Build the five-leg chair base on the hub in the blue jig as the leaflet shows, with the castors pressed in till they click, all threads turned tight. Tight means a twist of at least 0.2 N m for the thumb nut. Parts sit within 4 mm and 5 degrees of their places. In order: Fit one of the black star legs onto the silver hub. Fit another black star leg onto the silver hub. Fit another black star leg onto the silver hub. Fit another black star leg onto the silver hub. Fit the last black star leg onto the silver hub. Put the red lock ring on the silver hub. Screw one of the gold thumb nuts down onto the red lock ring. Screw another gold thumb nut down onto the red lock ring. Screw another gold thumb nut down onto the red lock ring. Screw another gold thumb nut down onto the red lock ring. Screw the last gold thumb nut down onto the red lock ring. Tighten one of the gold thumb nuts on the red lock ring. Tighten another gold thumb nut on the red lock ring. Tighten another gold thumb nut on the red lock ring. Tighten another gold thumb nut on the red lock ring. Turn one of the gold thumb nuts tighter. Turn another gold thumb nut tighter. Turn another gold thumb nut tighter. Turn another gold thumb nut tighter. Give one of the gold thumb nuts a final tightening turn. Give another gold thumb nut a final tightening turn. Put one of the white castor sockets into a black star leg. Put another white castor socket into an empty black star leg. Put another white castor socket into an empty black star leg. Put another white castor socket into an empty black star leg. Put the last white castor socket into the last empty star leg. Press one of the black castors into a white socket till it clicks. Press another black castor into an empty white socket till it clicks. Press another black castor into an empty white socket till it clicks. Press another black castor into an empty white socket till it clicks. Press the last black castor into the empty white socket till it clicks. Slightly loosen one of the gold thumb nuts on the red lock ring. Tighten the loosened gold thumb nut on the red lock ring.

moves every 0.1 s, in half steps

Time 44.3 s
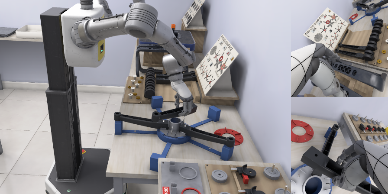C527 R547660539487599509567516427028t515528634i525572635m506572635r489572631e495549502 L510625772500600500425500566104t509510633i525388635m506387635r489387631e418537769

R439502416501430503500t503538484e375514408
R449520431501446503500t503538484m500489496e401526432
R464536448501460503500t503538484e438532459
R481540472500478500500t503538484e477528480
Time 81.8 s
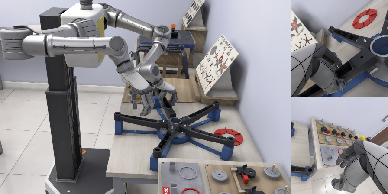C527 R501625482500600500575500434039t514523634i525578635m507579636r489579631e395567485 L536678586496599513404499473028t515471634i525427635m507427635r489427631e528603657

Lt500463485
Lt500463484
Lt500463484m499512495
L496498503t500463485
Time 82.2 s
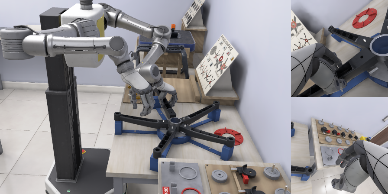C527 R501625482501600500575500434039t514523634i525578635m507579636r489579631e396567485 L536679586496599513404499473028t515471634i525427635m507427635r489427631e528604657

L497506505498500499500t500463485
L497514505495500497500t500463485
L497516505t500463485
L498516504498500499500t500463485
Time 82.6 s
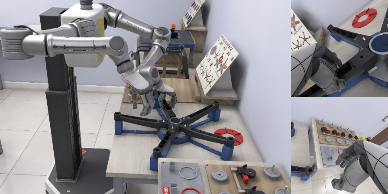C527 R501625482500600500575500434039t514523634i525578635m507579636r489579631e396567485 L536682586497599510404500473028t515471634i524427635m507427635r489427631e528606659

L498514504t500463485r499505499
L498512504t500463485
L498512504t500463485e497504494
L498514504500500500500t500463485r500506498e497504494
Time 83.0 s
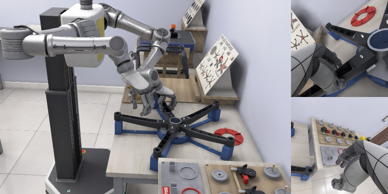C527 R501625482501600500575500434039t514523634i525578635m507579636r489579631e396567485 L536685586497599510404500473028t515471634i524427635m507427635r488427631e527608658

Lt500463485e497504496
Lt500463485
L498500504500500500500t499463485
Lt499463485r500505499
L496502503t499471490i499516495m500509497r500504499
L496500503t499490498i500506499m500503499r500501500
L498500504500500500500t500501500i500499500m500499500r500499500
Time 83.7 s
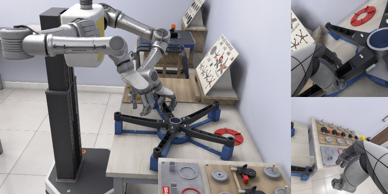C527 R501625482501600500575500434039t514523634i525578635m507579636r489579631e396567485 L536686586498600510404500473029t515472634i525427635m507427635r489427631e527608659

L499498502
Lm500499500r500499500
Lt500500499i500499500m500499500r500499500
L496494503t500502500i500497500m500497500r500497500
L496474503t499505500i500495500m500495500r500495500
